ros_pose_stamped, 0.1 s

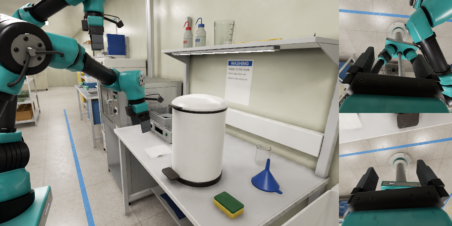R 557 73 274, 14 4 -99, 19 -98 -1, 94. L 414 173 591, 0 0 -100, 5 -100 0, 94. Camera 394 -678 539, 35 90 -27, 93 -36 0
right_pose: {position: {x: 0.5569, y: 0.0732, z: 0.2741}, orientation: {x: -0.993, y: -0.097, z: -0.070, w: 0.013}}
right_gripper: {position: 0.0940}
left_pose: {position: {x: 0.4141, y: 0.1728, z: 0.5912}, orientation: {x: -1.000, y: -0.027, z: 0.000, w: 0.000}}
left_gripper: {position: 0.0940}

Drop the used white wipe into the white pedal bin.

right_pose: {position: {x: 0.5713, y: 0.1122, z: 0.2400}, orientation: {x: -0.991, y: -0.105, z: -0.083, w: 0.016}}
